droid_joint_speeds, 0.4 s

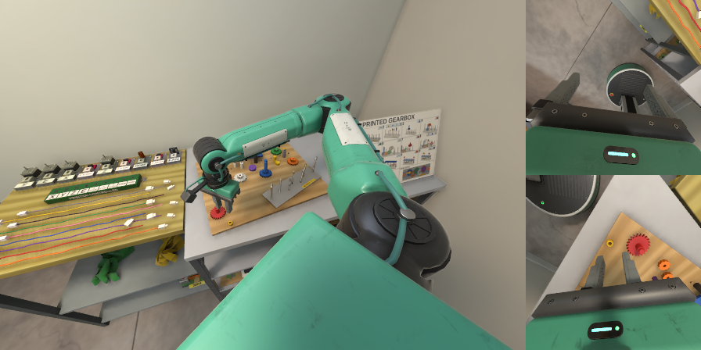R joints 90 55 -94 130 -93 86 -34, 435 -212 116, 0 1 -100, 94 33 0, 30. L joints 109 57 -95 109 103 -97 52, 534 300 267, 0 0 -100, 0 -100 0, 110. Torso joints 640. Base. Head -46 44. Camera 112 -59 584, 50 -52 -70, -72 -70 0

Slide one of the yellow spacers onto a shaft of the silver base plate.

[-0.15, 0.02, -0.14, 0.00, -0.23, -0.14, 0.74, 0.73, 0.00, 0.00, 0.00, 0.00, 0.00, 0.00, 0.00, 0.00, -0.002, 0.000, 0.000, 0.000, 0.00, 0.00]
